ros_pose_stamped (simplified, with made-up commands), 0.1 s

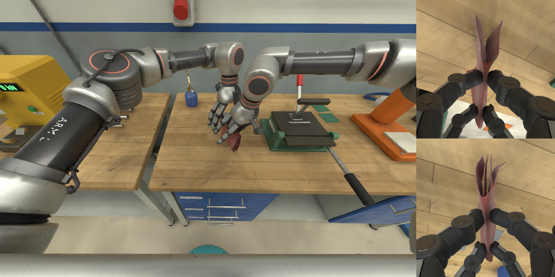R 516 -111 139, 20 8 -98, -39 92 -1, 2, tips 0 -9 145, 23 86 142, 0 11 147, -23 78 145. L 577 -87 139, -19 -8 -98, 38 -92 0, 2, tips 0 10 146, 23 -79 145, 0 -10 147, -23 -78 145. Base. Head 0 48. Camera 129 1 521, 67 0 -74, 0 -100 0
right_pose: {position: {x: 0.5156, y: -0.1110, z: 0.1391}, orientation: {x: -0.199, y: 0.974, z: 0.018, w: 0.106}}
right_gripper: {position: 0.0021}
right_thumb: {thumb_x: 0.0000, thumb_y: -0.0090, thumb_z: 0.1452}
right_index: {index_x: 0.0230, index_y: 0.0862, index_z: 0.1418}
right_middle: {middle_x: 0.0000, middle_y: 0.0108, middle_z: 0.1466}
right_ring: {ring_x: -0.0230, ring_y: 0.0778, ring_z: 0.1449}
left_pose: {position: {x: 0.5767, y: -0.0868, z: 0.1387}, orientation: {x: 0.976, y: 0.193, z: -0.101, w: 0.021}}
left_gripper: {position: 0.0017}
left_thumb: {thumb_x: 0.0000, thumb_y: 0.0098, thumb_z: 0.1460}
left_index: {index_x: 0.0230, index_y: -0.0790, index_z: 0.1447}
left_middle: {middle_x: 0.0000, middle_y: -0.0096, middle_z: 0.1471}
left_ring: {ring_x: -0.0230, ring_y: -0.0784, ring_z: 0.1449}
base: {forward: 0.0000, left: 0.0000, turn_left: 0.000}
head: {pan: 0.001, tilt: 0.839}

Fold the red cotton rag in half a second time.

right_pose: {position: {x: 0.5153, y: -0.1119, z: 0.1388}, orientation: {x: -0.199, y: 0.974, z: 0.018, w: 0.106}}
right_gripper: {position: 0.0000}
right_thumb: {thumb_x: 0.0000, thumb_y: 0.0049, thumb_z: 0.1389}
right_index: {index_x: 0.0230, index_y: 0.0892, index_z: 0.1397}
right_middle: {middle_x: 0.0000, middle_y: -0.0098, middle_z: 0.1373}
right_ring: {ring_x: -0.0230, ring_y: 0.0786, ring_z: 0.1450}
left_pose: {position: {x: 0.5766, y: -0.0874, z: 0.1386}, orientation: {x: 0.976, y: 0.193, z: -0.101, w: 0.021}}
left_gripper: {position: 0.0000}
left_thumb: {thumb_x: 0.0000, thumb_y: -0.0002, thumb_z: 0.1415}
left_index: {index_x: 0.0230, index_y: -0.0792, index_z: 0.1449}
left_middle: {middle_x: 0.0000, middle_y: 0.0035, middle_z: 0.1416}
left_ring: {ring_x: -0.0230, ring_y: -0.0787, ring_z: 0.1448}
head: {pan: -0.001, tilt: 0.839}
